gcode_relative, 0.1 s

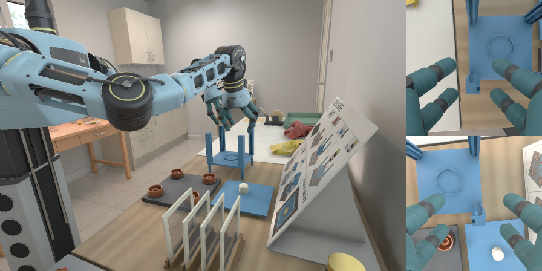R 612 -4 190, 19 31 -93, 83 -56 -1, 57, tips 19 -37 131, 19 37 131, -19 37 131, -19 -37 131. L 578 148 187, 33 -21 -92, -53 -85 0, 35, tips 19 26 131, 19 -26 131, -19 -26 131, -19 26 131. Base. Camera 459 -677 349, 4 96 -26, 100 -6 -6

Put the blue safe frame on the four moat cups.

T1 G91 G1 X1.2 Y0.6 Z-1.8 A0.0 B-0.2 C0.2 S58.0
T2 G91 G1 X0.7 Y0.2 Z-1.4 A0.0 B0.0 C0.0 S35.5
